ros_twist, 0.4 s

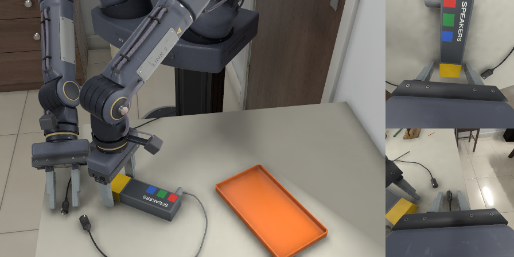R 710 195 15, 64 51 -58, 62 -78 0, 34. L 621 264 18, 0 0 -100, 99 11 0, 75. Camera 1062 703 700, -65 -39 -66, -52 86 0

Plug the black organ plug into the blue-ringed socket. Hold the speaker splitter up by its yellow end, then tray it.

right_twist: {linear: {x: 0.000, y: 0.000, z: 0.000}, angular: {x: 0.00, y: 0.00, z: 0.00}}
right_gripper: {position: 0.000}
left_twist: {linear: {x: 0.001, y: -0.002, z: -0.002}, angular: {x: 0.00, y: 0.00, z: 0.00}}
left_gripper: {position: 0.035}
